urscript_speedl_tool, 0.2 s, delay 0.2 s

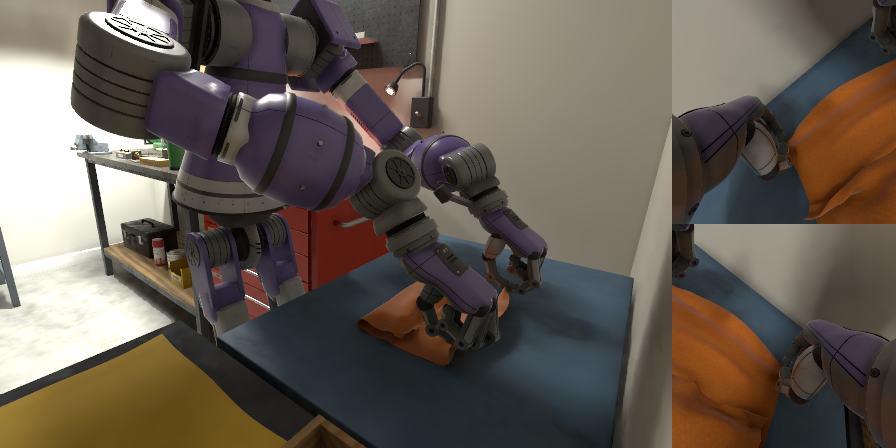R 153 274 387, 0 100 0, 80 0 -60, 0, tips 17 38 106, 19 51 107, 7 44 63, -10 42 56. L 293 274 544, 0 100 0, -69 0 73, 0, tips 17 -38 106, 19 -51 107, 7 -45 63, -10 -43 56. Base. Camera 1156, 0 28 96, 100 -1 0

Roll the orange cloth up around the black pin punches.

speedl(in_tool([-0.001, -0.004, -0.001, 0.00, 0.00, 0.00]), a=5) # right
rq_move(254) # right
set_thumb([0.000, 0.000, 0.000]) # right
set_index([0.000, 0.000, 0.000]) # right
set_middle([0.000, 0.000, 0.000]) # right
set_ring([0.000, 0.000, 0.000]) # right
speedl(in_tool([0.000, 0.000, 0.000, 0.00, 0.00, 0.00]), a=5) # left
rq_move(255) # left
set_thumb([0.000, 0.000, 0.000]) # left
set_index([0.000, 0.000, 0.000]) # left
set_middle([0.000, 0.000, 0.000]) # left
set_ring([0.000, 0.000, 0.000]) # left
set_base([0.000, 0.000, 0.00])
